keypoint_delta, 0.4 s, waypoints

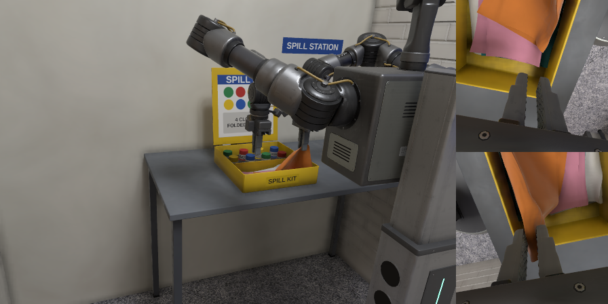R 302 393 1224, 0 100 0, -35 0 94, 13. L 120 393 1157, -1 100 0, 35 0 -94, 13. Base. Camera 1340, 1 33 94, 100 -4 0

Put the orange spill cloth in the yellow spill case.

R501500499497500505501500495 L504512512510497474506503486
